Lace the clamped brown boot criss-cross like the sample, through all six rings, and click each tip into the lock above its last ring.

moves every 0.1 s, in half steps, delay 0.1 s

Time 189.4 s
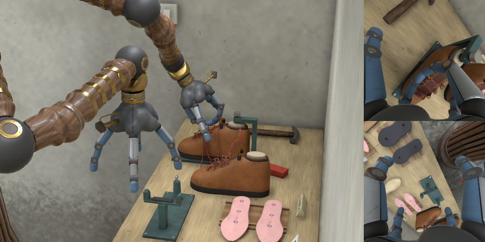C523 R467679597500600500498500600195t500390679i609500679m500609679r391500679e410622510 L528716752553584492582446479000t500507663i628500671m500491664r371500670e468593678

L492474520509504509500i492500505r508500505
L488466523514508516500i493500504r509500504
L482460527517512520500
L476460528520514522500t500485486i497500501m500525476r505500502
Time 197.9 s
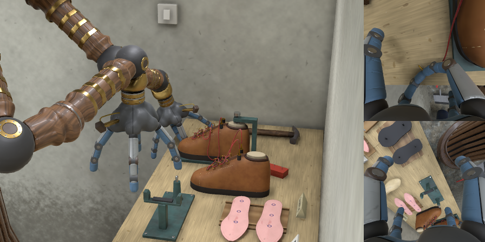C523 R467679597500600500498500600195t500390679i609500679m500609679r391500679e410622511 L498746777532594511535500406000t500508662i625500672m500491663r374500672e447634680

L505422498496496507500t500494495i492500504m500511492
L511410497494494511500t500493495m500512491r503500501
L515404497492492511500t500492494m499514489r503500501e547430497
L517402498491490513500t500491492m499516487r503500501e548424503
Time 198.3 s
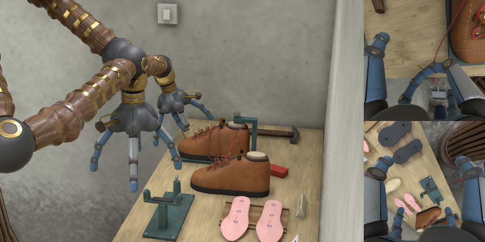C523 R466679596500600500498500600195t500390679i609500679m500609679r391500679e410622510 L501728776527596510538499407000t500508663i617500677m501491663r380500675e454622677

L520402497490490515500t500490491m499517485r504500502e543428504
L521402495490492515500t500489491m500518485e541430508
L528404494489490517500e538430513
L535406493488488519500e538430522
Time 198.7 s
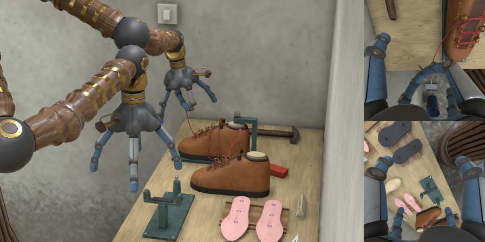C523 R467679597500600500498500600195t500390679i609500679m500609679r391500679e409622511 L505707774516599504544496411000t500507663i616500677m501491663r384500677e463607677

L541408490488488519500e537432528
L544410489488488519500e533436531
L544410489487488520500e532440539
L544410489487486520500e531440548
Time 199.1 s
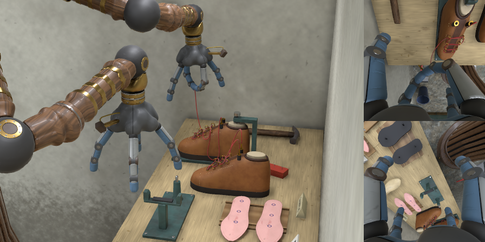C523 R467679597500600500498500600195t500390679i609500679m500609679r391500679e409622510 L514687771502600496553496416000t500507663i616500677m501491663r384500677e470592683

L544410489488486519500
L544410489486488518500
L544412489486488518500
L541414490486488518500
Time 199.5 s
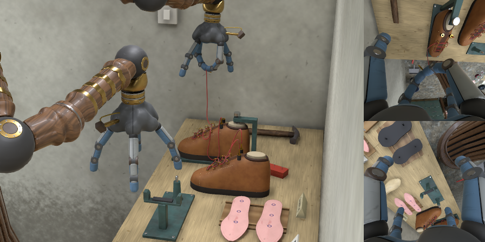C523 R466679597500600500498500600195t500390679i609500679m500609679r391500679e409622510 L524666768488598486563497422000t500507663i616500677m501491663r384500677e475580694

L536420492486488518500e518454570
L528426494487488516500e514456568
L517436498488490514500e512464567
L504450500491492513500e510466559
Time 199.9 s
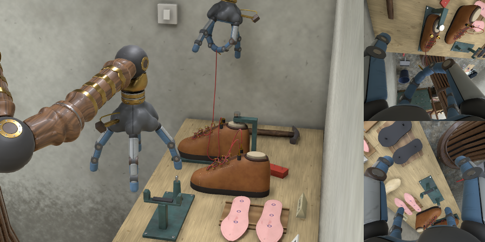C523 R467679597500600500498500600195t500390679i609500679m500609679r391500679e409622510 L532649765476594476570499428000t500507663i616500677m501491663r384500677e478570707

L499472502
L497490501497498501500t500492494i499500500m499514489r501500500
Lt500495496m499509493
hold
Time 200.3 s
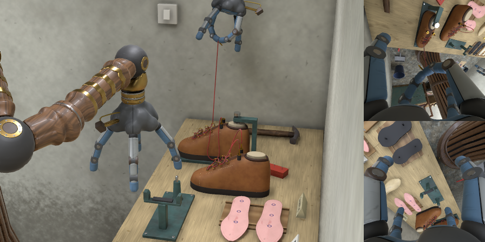C523 R466679597500600500498500600195t500390679i609500679m500609679r391500679e409622510 L532644765472592472572501431000t500507663i615500677m500491663r385500677e479567710

hold
hold
L496500503
L496502503r499500500
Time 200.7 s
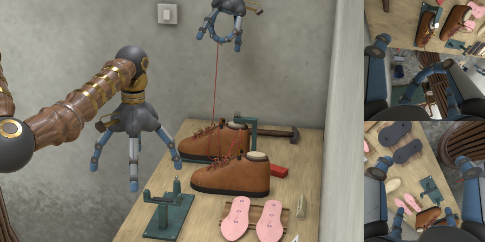C523 R467679597500600500498500600195t500390679i609500679m500609679r391500679e409622510 L532644765473592472572500431000t500507663i615500677m500491663r385500677e479567710

hold
hold
hold
Li501500500
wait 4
L499514497489488503500e502492539
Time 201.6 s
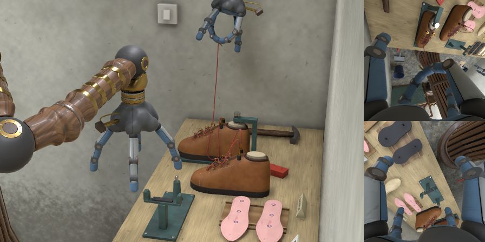C523 R466679597500600500498500600195t500390679i609500679m500609679r391500679e409622510 L532644765473592472572500431000t500507663i616500677m500491663r384500677e479567710

L503530490481476506500e503492563
L505536491480470508500m500510492e502510566
L506536489480470508500t500493495m500512491
L504534488478470507500t500492494m499514489
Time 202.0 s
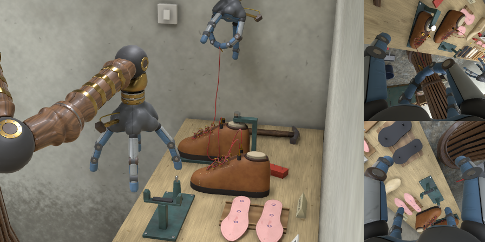C523 R466678597500600500498500600195t500390679i609500679m500609679r391500679e409622510 L533651763474586456583497445000t500507663i616500677m501491663r384500677e479568722

L502534488478470507500t500491492m499515487
L502536488478470507500t500490492m499517486
L502536488479470505500t500489491m499519484
L502534488479472505500
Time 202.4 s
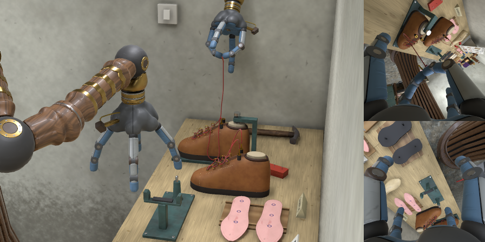C523 R466679597500600500498500600195t500390679i609500679m500609679r391500679e409622510 L535658759481576438594495466000t500507663i616500677m500491663r384500677e478574732

L500536487478472507500
L501536485478470507500e492528541
L503536486480470508500e490524536
L499540484481470506500
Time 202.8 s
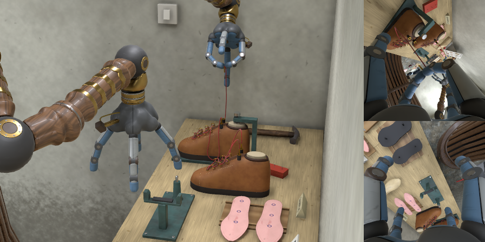C523 R466679597500600500498500600195t500390679i609500679m500609679r391500679e409622510 L537666755492564424599497488000t500507663i616500677m500491663r384500677e477579739

L496548482480472503500
L492560476479472501500
L488572471480472499500
L487576468482474495500
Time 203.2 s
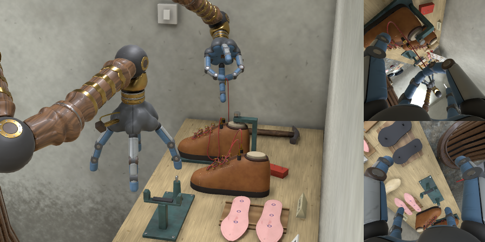C523 R466678597500600500498500600195t500390679i609500679m500609679r391500679e409622510 L537678750509551415599500510000t500507663i616500677m500491663r384500677e475587741

L486576470484476496500
L488566476488482498500
L491554482494488499500
L493544487498494499500
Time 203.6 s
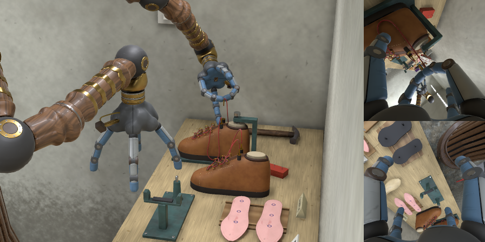C523 R466678597500600500498500600195t500390679i609500679m500609679r391500679e409622510 L535694744523541412597500525000t500507663i616500677m500491663r384500677e473598741

L495538493t500492494i499500500m500515488r501500500
L496520498t500495497m500510492
hold
Lt500495496m499509493
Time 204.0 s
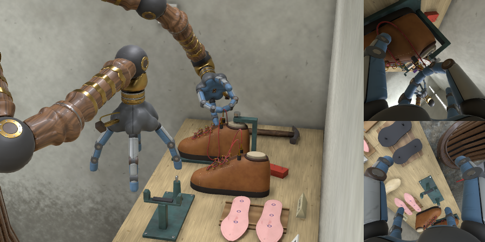C523 R467679597500600500498500600195t500390679i609500679m500609679r391500679e409622510 L535701742524541412596500527000t500507663i615500677m500491663r385500678e471602742

hold
hold
Lr499500500
L498496499
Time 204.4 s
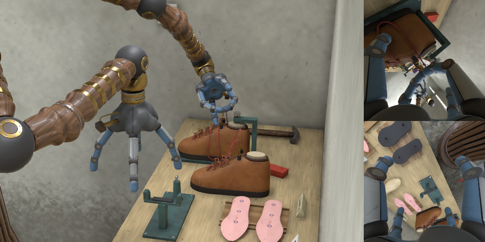C523 R466679597500600500498500600195t500390679i609500679m500609679r391500679e409622510 L535701742525541412596500527000t500507663i615500677m500491664r385500677e471602742

Li501500500
hold
hold
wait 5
L498504499
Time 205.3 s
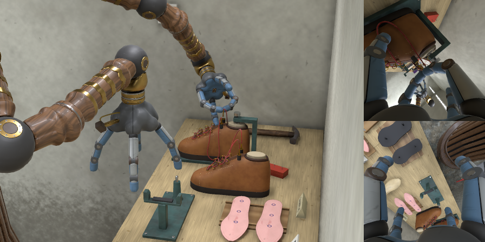C523 R466679597500600500498500600195t500390679i609500679m500609679r391500679e409622510 L535701742525541412596500527000t500507663i616500677m500491664r384500677e471602741

L498510499498498499500
L497510501
L496508503
hold
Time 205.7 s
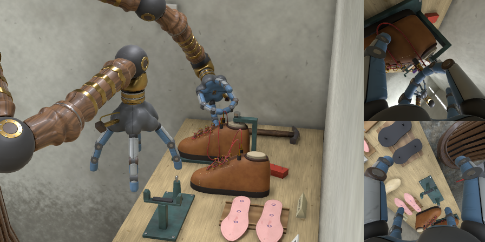C523 R466678597500600500498500600195t500390679i609500679m500609679r391500679e409622510 L535703742525540412596500528000t500507663i616500677m500491664r384500677e470604743

hold
hold
L496500498
L496502498
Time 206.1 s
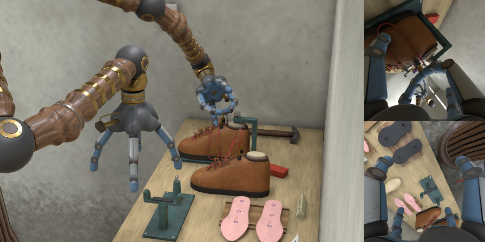C523 R466679597500600500498500600195t500390679i609500679m500609679r391500679e409622510 L535703742526540412596500528000t500507663i616500677m500491664r384500677e470604743

hold
L497500501t500493494m500511491
Lt500492494m500513490
Lt500491492m500515488
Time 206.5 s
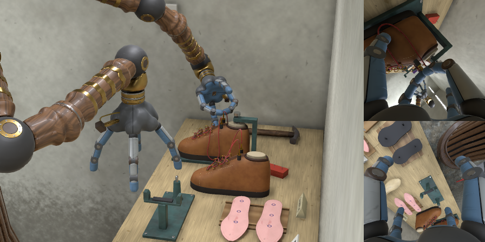C523 R466679597500600500498500600195t500390679i609500679m500609679r391500679e409622510 L535703742526540412596500528000t500507663i616500677m500491664r384500677e470605743

L497500501502500501500t500489491m500517486
L497498501510500503500t500488490m500519484
L497496501518500505500
L498496499521500507500t500490491i499500500m500517486
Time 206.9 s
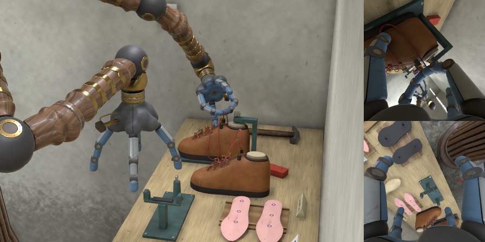C523 R466679597500600500498500600195t500390679i609500679m500609679r391500679e409622510 L535704742525547415596500528000t500507663i616500677m500491664r384500677e472601738

L498496499521500507500t500494495m501512491r501500500
L498496499521502507500t500493494m501514489
L497496501522502505500t500494495m501512491
L499498502522500505500t500495496m500510492
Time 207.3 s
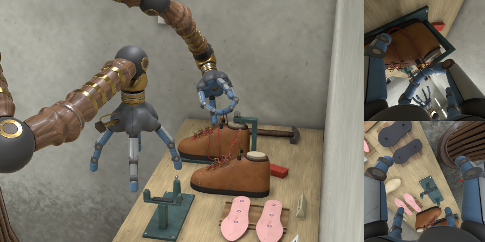C523 R466679597500600500498500600195t500390679i609500679m500609679r391500679e409622510 L535703743522561424596500528000t500507663i615500677m500491664r385500678e475595727

L500498500521500507500t500494495m500511492
L498498499523500508500t500495496m500510493
L498500499525500508500t500494495m500510492
L498498499526500507500r499500500
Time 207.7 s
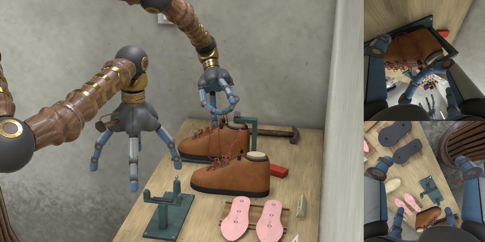C523 R466679597500600500498500600195t500390679i609500679m500609679r391500679e409622510 L535704743518575437596500528000t500507663i615500677m500491664r385500677e476591715

L498496499526500507500t500493494i501500500m500512490
L498496499526500507500t500494495m500510492
L498498499526502507500t500493494m500512490
L498498499525502508500t500495496i499500500m500510493r501500500
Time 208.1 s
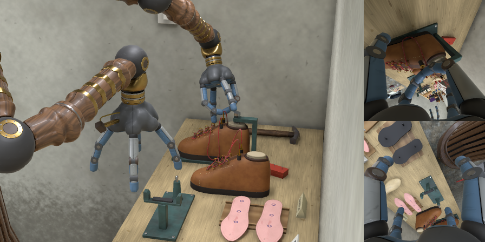C523 R466679596500600500498500600195t500390679i609500679m500609679r391500679e409622510 L535704743514587453596500527000t500507663i616500677m500491664r384500677e475589702

L499498502525500508500
L499498502526500507500e487500451
L498498499526500507500
L498496499526500507500i501500500r499500500
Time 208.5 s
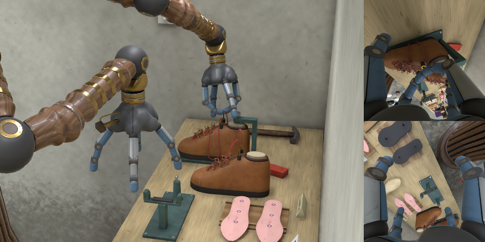C523 R466679596500600500498500600195t500390679i609500679m500609679r391500679e409622510 L535704743509595470596500527000t500507663i615500677m500491664r385500677e473588690

L497498501524500506500t500494495
L497500501516500504500
L497502501508500502500
L498506504
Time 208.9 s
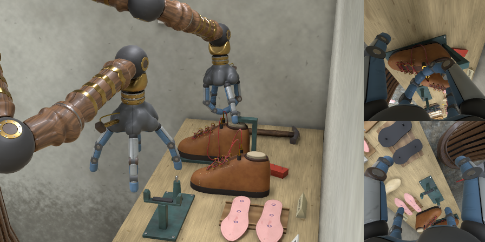C523 R466679596500600500498500600195t500390679i609500679m500609679r391500679e409622511 L535704743506598483596499528000t500507663i616500677m500491664r384500677e470590683

L498510504
L496512503t500493494m500511491
L496514503t500492493m500513489
Lt500491493m500515488
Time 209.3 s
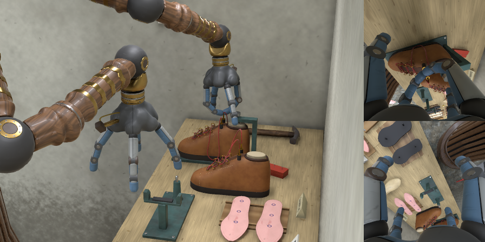C523 R466679596500600500498500600195t500390679i609500679m500609679r391500679e409622511 L535705743506598483596499527000t500507663i616500677m500491663r384500677e470591683

Lt500490492m500516487
Lt500489491m501518485
L497500501500500500500t500488490m501519484
Lt500491493i499500500m501514489r501500500
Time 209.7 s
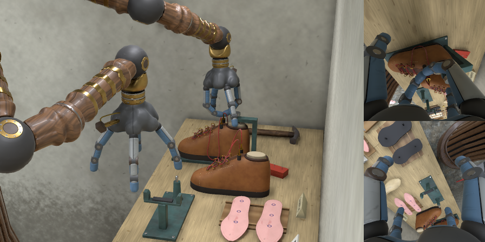C523 R467679597500600500498500600195t500390679i609500679m500609679r391500679e409622511 L535706744505598483596500528000t500507663i616500677m500492663r384500677e470592684

Lt500494495m500509493
L497500501
L497504501
Li501500500m500510493
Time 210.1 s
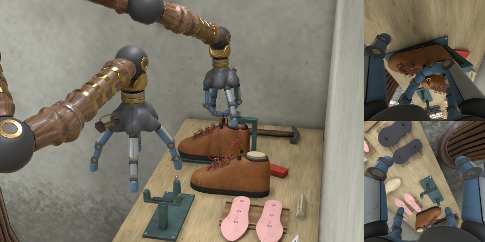C523 R466679597500600500498500600195t500390679i609500679m500609679r391500679e409622510 L535706744505598483596499527000t500508663i615500677m500492663r385500677e470592684

Lt500493494m500512491r499500500
L499504502t500491493m500513490
Lt500490492m500515488
Lt500489491m500517487
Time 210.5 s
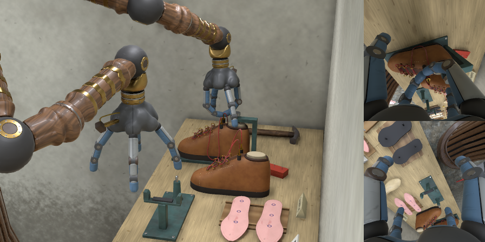C523 R466679596500600500498500600195t500390679i609500679m500609679r391500679e409622511 L535707744505598483596500527000t500507663i616500677m500492663r384500677e470592684

Lt500488490m500519485
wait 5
L497504501
L497508501
L497510501
L497510501
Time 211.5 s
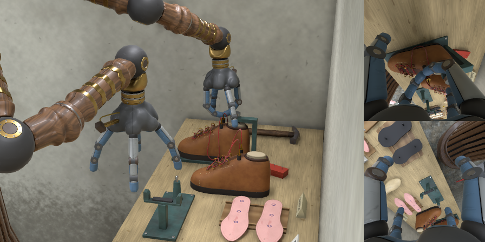C523 R466679596500600500498500600195t500390679i609500679m500609679r391500679e409622511 L535707744505598483596499527000t500508663i616500677m500492663r384500677e470593684

hold
hold
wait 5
L497506501
L497500501
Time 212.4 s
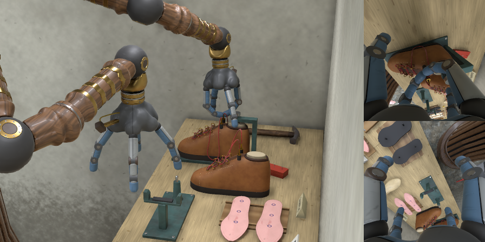C523 R466679596500600500498500600195t500390679i609500679m500609679r391500679e410622511 L535707744505598483596499527000t500508663i616500677m500492663r384500677e470593684

L497496501e503494504
L497492501
Lt500489490m499516486
Lt500488489m499517485
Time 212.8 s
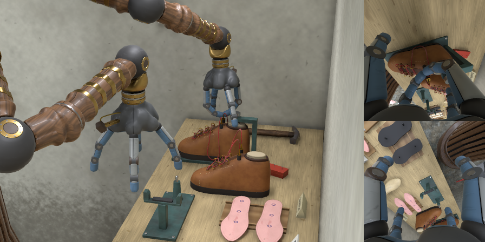C523 R467679597500600500498500600195t500390679i609500679m500609679r391500679e409622510 L535706744505598483596500527000t500508664i616500677m500492664r384500677e470591684

Lt500487488m499518484
hold
hold
hold
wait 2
